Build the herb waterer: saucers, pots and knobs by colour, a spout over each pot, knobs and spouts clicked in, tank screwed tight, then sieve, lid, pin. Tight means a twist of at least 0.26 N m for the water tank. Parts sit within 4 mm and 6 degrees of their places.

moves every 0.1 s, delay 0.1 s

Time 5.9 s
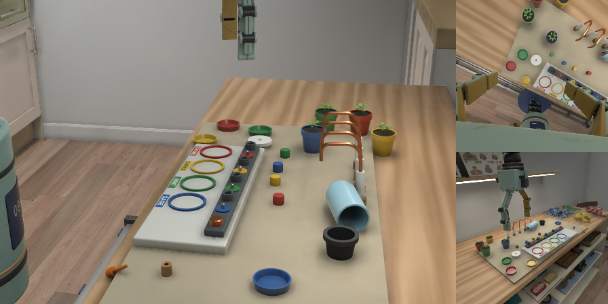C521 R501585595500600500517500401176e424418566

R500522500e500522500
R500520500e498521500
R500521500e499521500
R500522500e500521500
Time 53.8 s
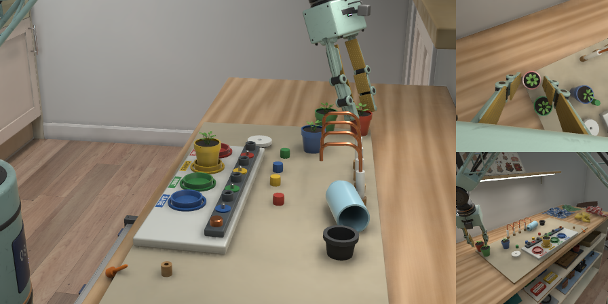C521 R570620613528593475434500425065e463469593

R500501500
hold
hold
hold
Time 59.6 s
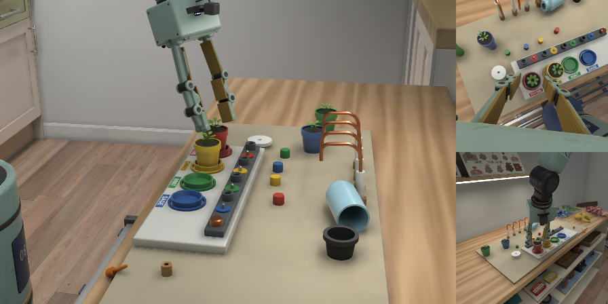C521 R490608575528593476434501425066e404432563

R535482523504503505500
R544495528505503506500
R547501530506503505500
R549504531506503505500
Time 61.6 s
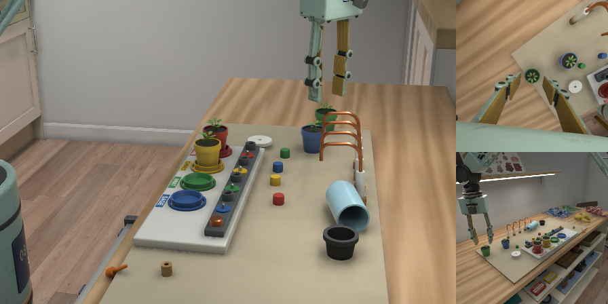C521 R553610616500600500422500437066e459462580

hold
R500507500
R500514499
R500522499
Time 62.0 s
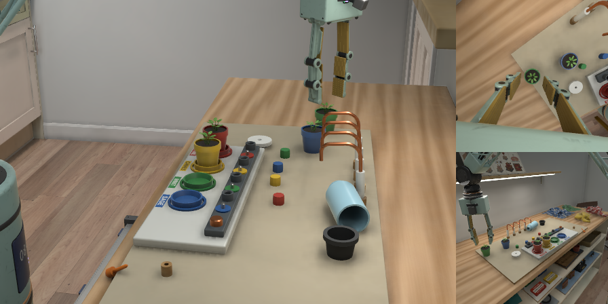C521 R553612615500600500422500437066e460463580

R500523499
R500519499
R500511499500500500480
R500505500
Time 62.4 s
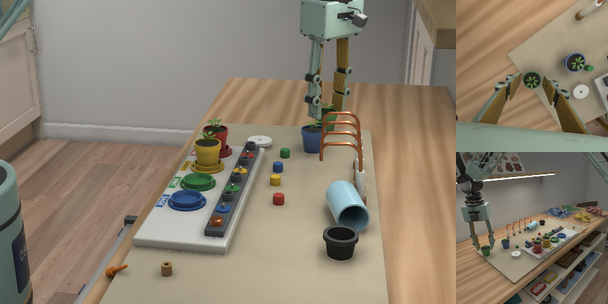C521 R553620615500600500422500437066e463466581

hold
R500501500
hold
hold
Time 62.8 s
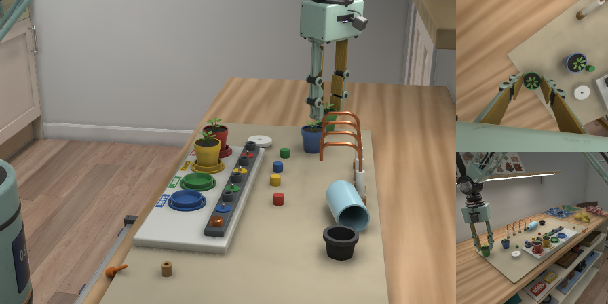C521 R553621615500600500422500437052e464466581

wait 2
R498492498
R494484495
R484479486
R475482477
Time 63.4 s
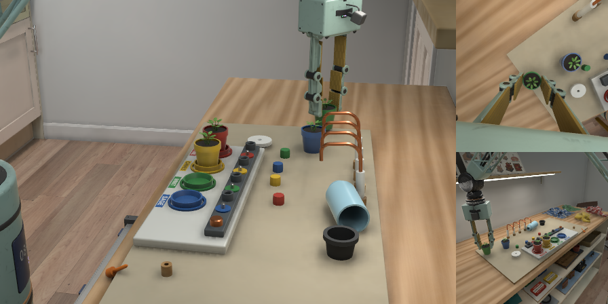C521 R550616613500600500422500437052e459462579

R466483468
R462484464
R459484462
R459485462
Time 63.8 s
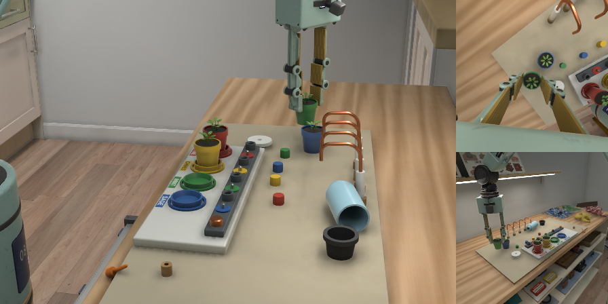C521 R535609598502600501422502437052e445450569

R460485462
R460485461
R461485461
R462485459
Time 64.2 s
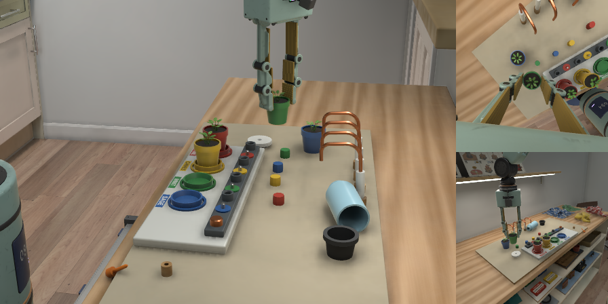C521 R518603583502600502422502437052e430441560

R463487458
R464487457
R466488456
R467488455
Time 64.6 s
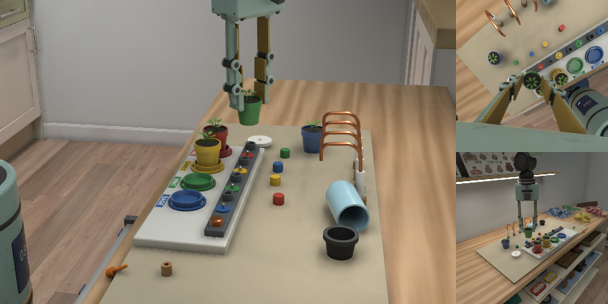C521 R503598565502600502422502437052e415434551

R467489453
R468490453
R470492453
R472496455
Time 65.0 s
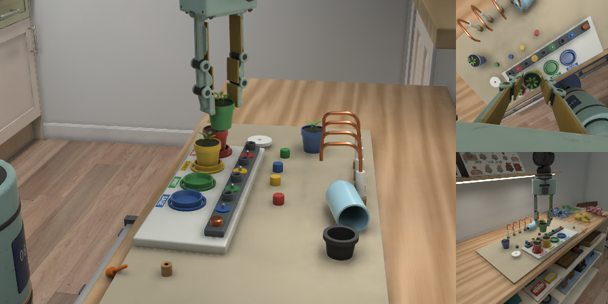C521 R491594548501600502422503437052e404431545

R476508463
R483521472
R491534484
R496539493
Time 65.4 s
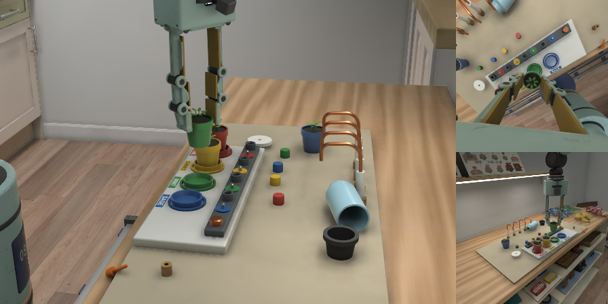C521 R482599534501600502422502437052e398430540

R500532499
R500519500
R499507500
R500503500
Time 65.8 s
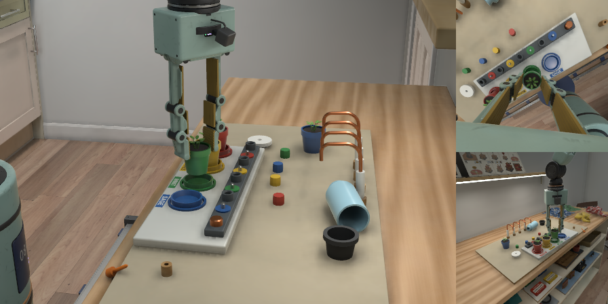C521 R482611534500600500422500437052e410432539

hold
hold
R500506500
R500511499
R501513499
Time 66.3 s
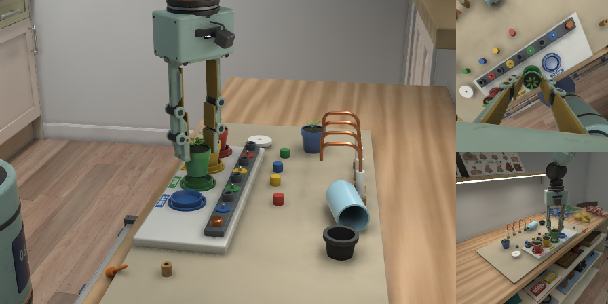C521 R482612534500600500422500437052e412433539

R501510500
R501506500
R500502500
hold
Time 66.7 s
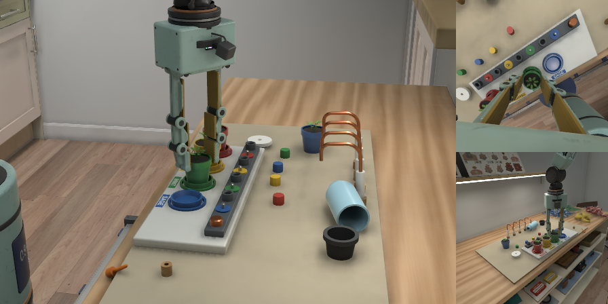C521 R482615533500600500422500437052e414434539

hold
R500500500
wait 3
R500500500500500500510
hold
hold
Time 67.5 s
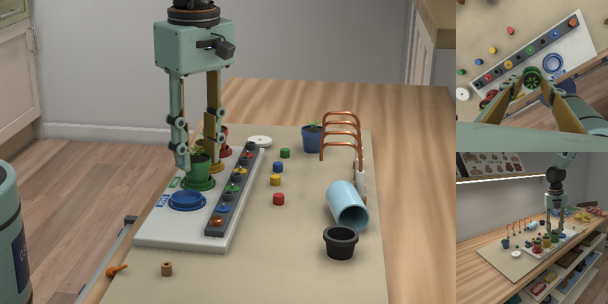C521 R482615533500600500422500437052e414434539

hold
hold
hold
R500497500
R500488500
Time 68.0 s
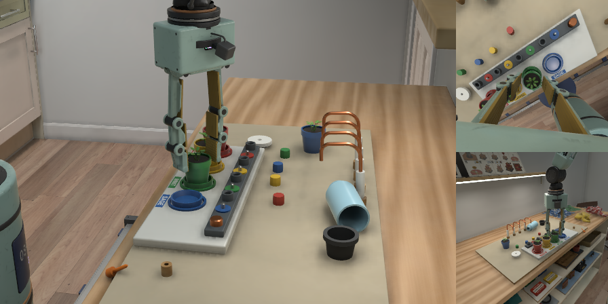C521 R482615533500600500422500437062e414434539

R503477502500500500504
R508467507
R516467514500500500500
R527477524
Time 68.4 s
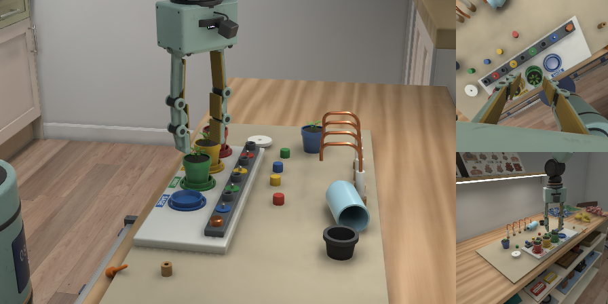C521 R485603536500600500422500437066e405431541

R537490533
R543499538
R544503539
R545505539
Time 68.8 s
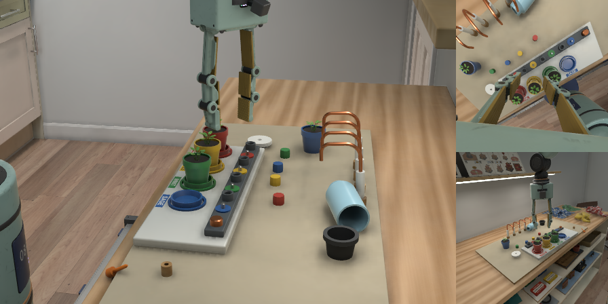C521 R501601550499600499422499437066e416435546

R544505539
R544504539
R545504539
R545504539
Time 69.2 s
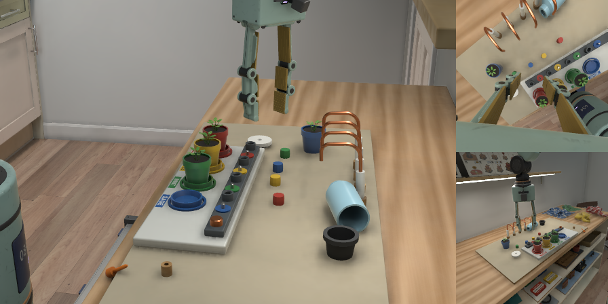C521 R520602566499600499422498437066e432441554

R544505539
R542505538
R538506533
R529509525
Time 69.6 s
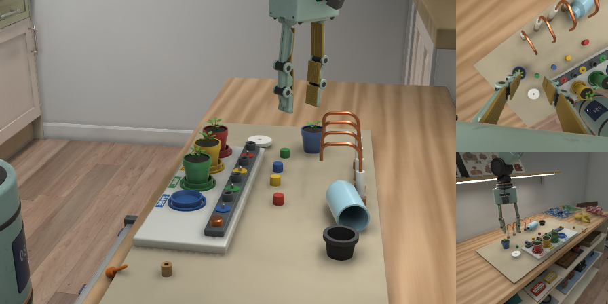C521 R537604582498600499422498437066e445449562

R519513516
R509514508
R502512502
R500508499
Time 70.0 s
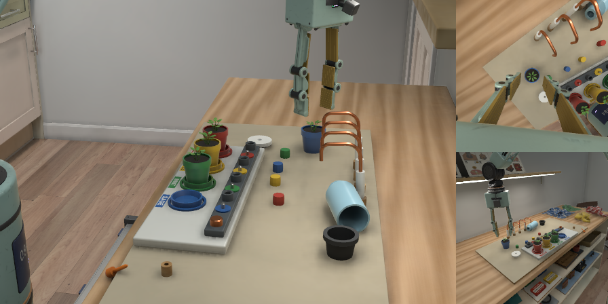C521 R542608586499600499422499437066e450452564

hold
R500501500
hold
hold
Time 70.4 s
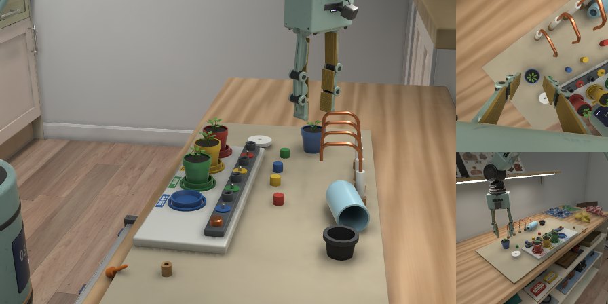C521 R541610586500600500422500437066e451453564

hold
R500507500
R500514500
R500522500
R500523500
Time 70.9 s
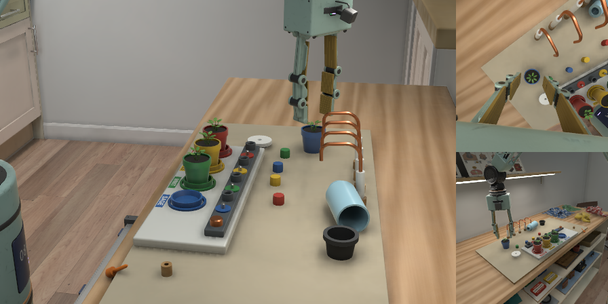C521 R542613586500600500422500437066e453454565

R500519500
R500511500500500500480
R500505500
R500503500
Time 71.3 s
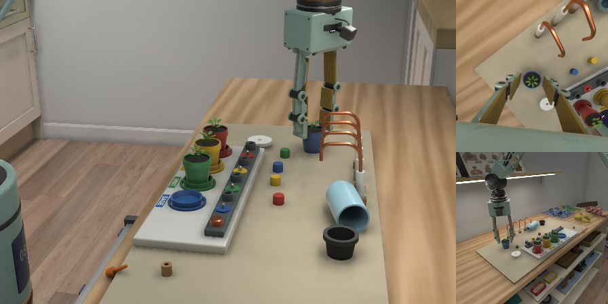C521 R541620586500600500422500437062e456457565

R500501500
hold
hold
R500501500500500499494
hold
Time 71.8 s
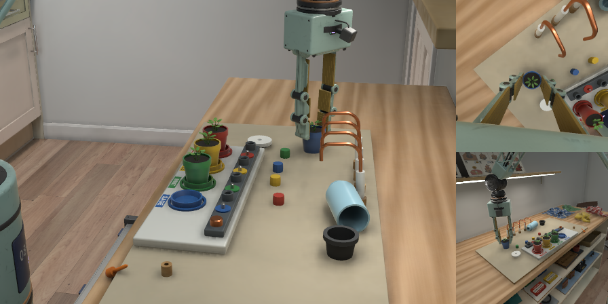C521 R541621586500600500422500437051e456457565

hold
hold
R499492498
R496484493
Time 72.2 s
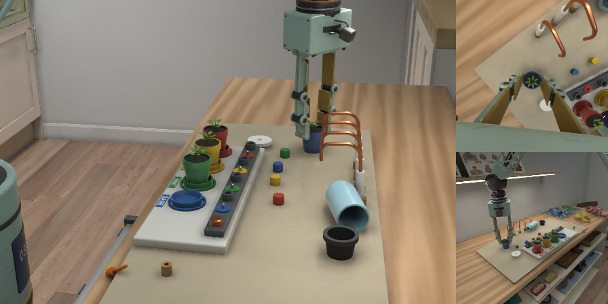C521 R541620586500600500422500437051e455456565

R488481481
R481486468
R475489457
R472489451
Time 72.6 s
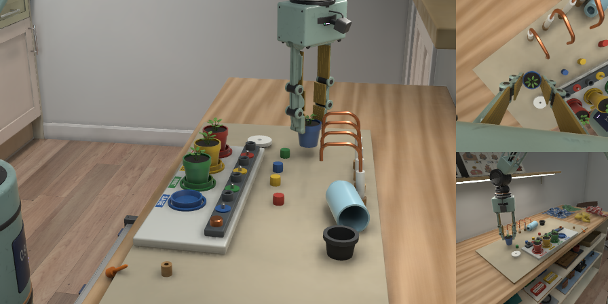C521 R536614576501600501422501437051e447449558

R470490449499501502500
R470490449
R470490450
R468490451
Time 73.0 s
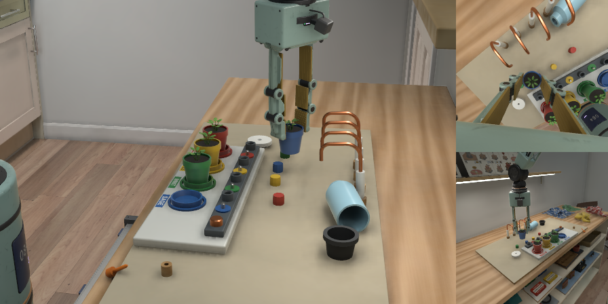C521 R524610555501600502422502438051e436443547

R465490453
R463490455
R459491458
R457491461
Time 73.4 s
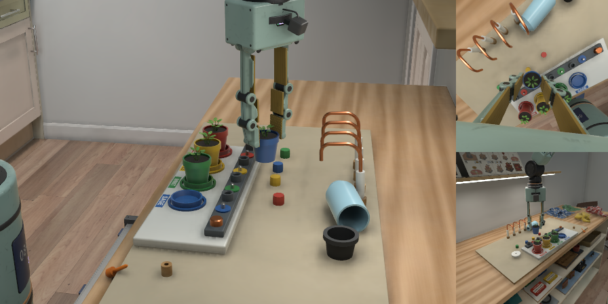C521 R509606536502600502422502438051e422437539

R454492464
R453492466
R454494468
R457497471
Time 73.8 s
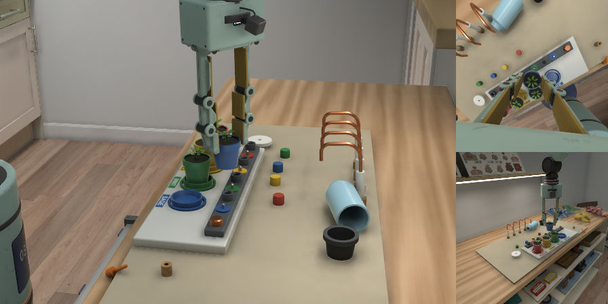C521 R490603522502600502422503438051e406432535

R468509479
R480519486
R492522494
R497516498
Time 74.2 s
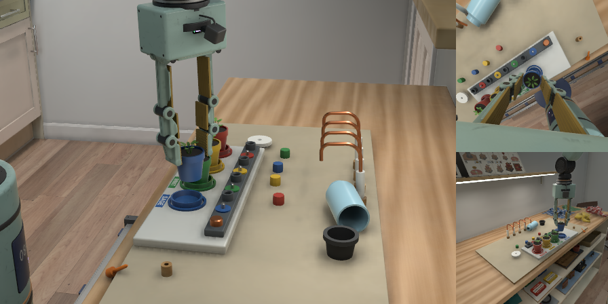C521 R479606514501600501422502438051e403431533

R500509500
R500504500
R500501500
hold
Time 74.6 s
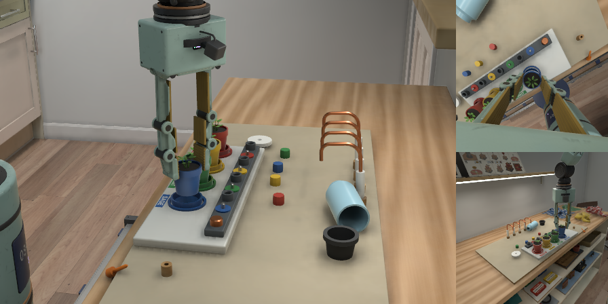C521 R478611514500600500422500438051e408432532

hold
R500505500
R499510500
R500513501
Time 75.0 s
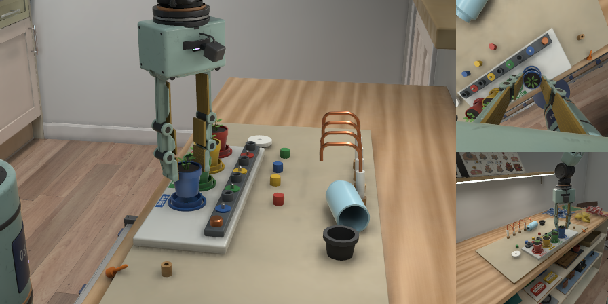C521 R478612514500600500422500438051e409433531

R500510501
R500507500
hold
hold
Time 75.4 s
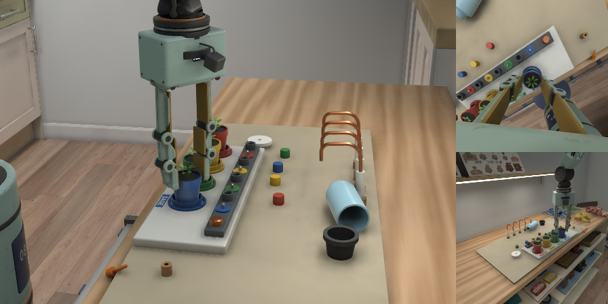C521 R478615514500600500422500438051e412434531

hold
R500500500
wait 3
R500500500500500500510
hold
hold
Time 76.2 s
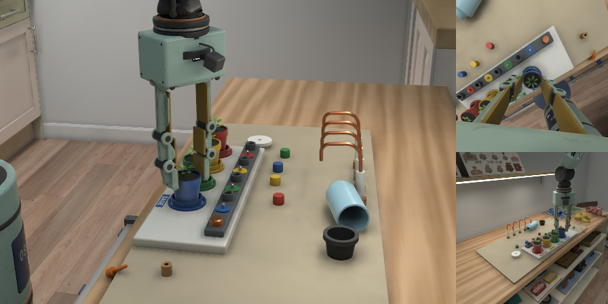C521 R478615514500600500422500438051e412434531

hold
hold
hold
R500497500
R500490500
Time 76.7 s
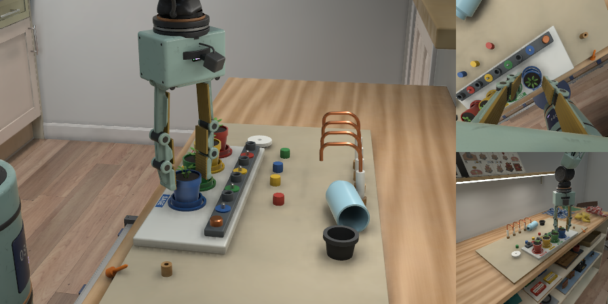C521 R478615514500600500422500438062e412434531

R501479500
R503468501
R508464502499501499472
R517473504499502499500
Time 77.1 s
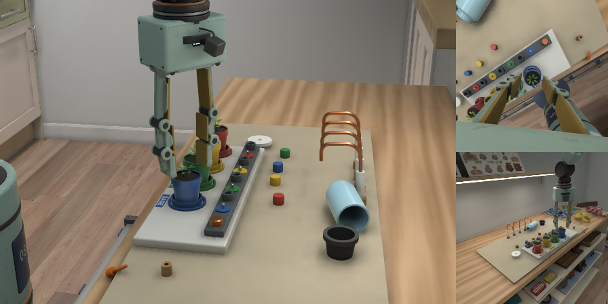C521 R479605514500600500422500438062e402431534

R528488506498503499500
R540505507497504499500
R546516509496505498500
R550522510496506497500
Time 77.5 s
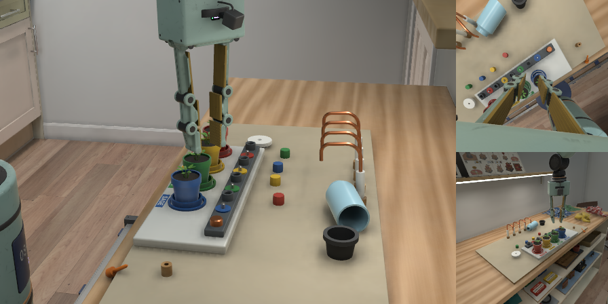C521 R491602516502600496419499442034e411433535

R549522511496506496500
R548521510497506495500
R543521509497505496500
R532521507498503496500
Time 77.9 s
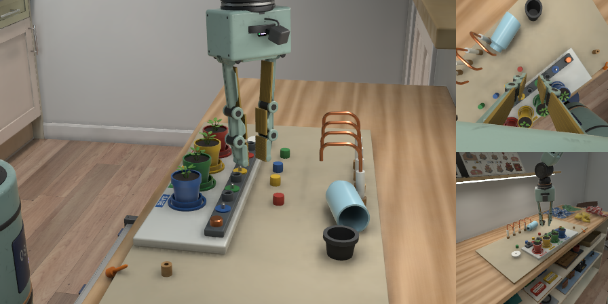C521 R511610520504599490414498450034e430440537

R521520504499502496500
R509516501
R503511501500500498500
R499506500
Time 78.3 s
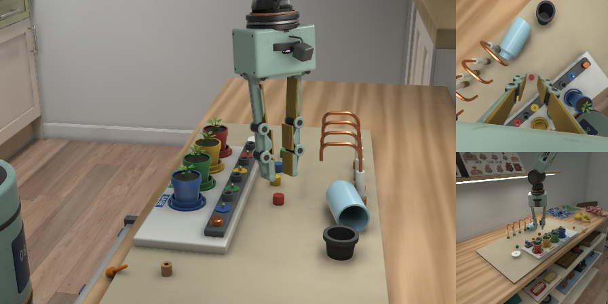C521 R519618522506599488412499452034e438444538

R500503500
hold
hold
hold
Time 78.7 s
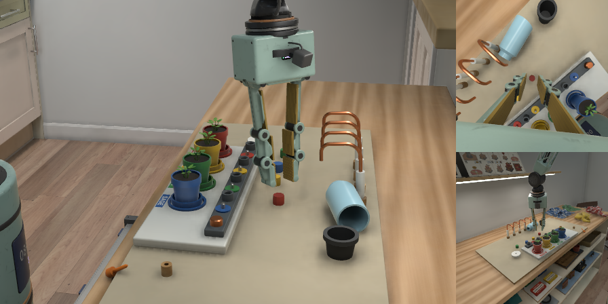C521 R519619522506599488412500452034e438444538

hold
R499506500
R499512500
R500519500
